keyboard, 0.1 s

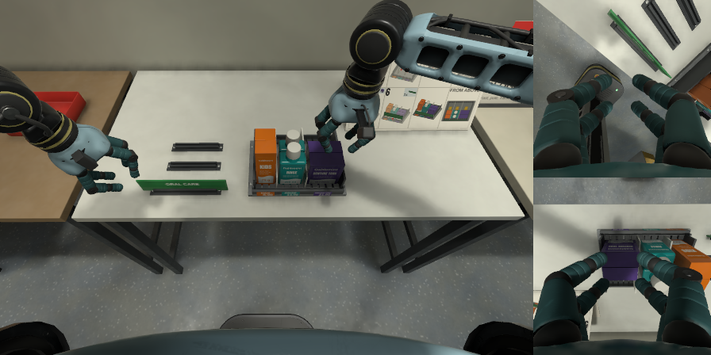R 153 401 351, 0 100 2, -100 0 -1, 32, tips 18 -24 131, 19 25 131, -19 24 131, -19 -24 131. L -293 420 281, 16 98 15, 72 -22 65, 22, tips 19 19 131, 19 -19 131, -19 -20 131, -19 19 131. Base. Head 0 57. Camera 1482, 0 84 54, 100 0 0

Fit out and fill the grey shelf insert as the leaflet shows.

R> d21 r5 s10 x1 L> d6 f15 w10 i2 q7 l1 x10 thumb 0 -7 -2 index 0 10 -3 middle 0 9 -3 ring 0 -9 -3
